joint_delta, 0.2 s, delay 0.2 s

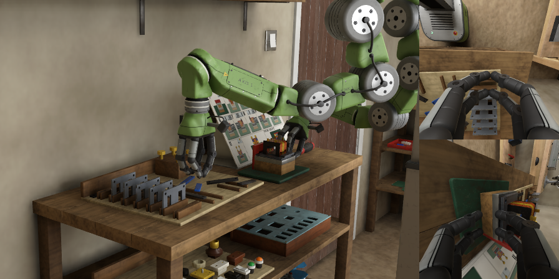R joints 14 -20 40 79 101 -135 -41, 412 -87 56, 0 77 -64, 0 64 77, 21, tips 18 -19 146, 18 18 146, -18 18 147, -18 -19 146. L joints 51 -23 85 50 60 -148 -81, 330 504 137, 0 -1 -100, 0 100 -1, 0, tips 18 9 145, 18 -6 145, -18 -7 144, -18 7 144. Torso joints 773. Base. Camera -520 1608 536, 58 -79 -22, -80 -60 2

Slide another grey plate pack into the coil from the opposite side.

R494499499503495507499501t500500500i500501501m500502500r500500500 L500501499499500500500500t500480489i500527482m500526482r500474482 B500500500
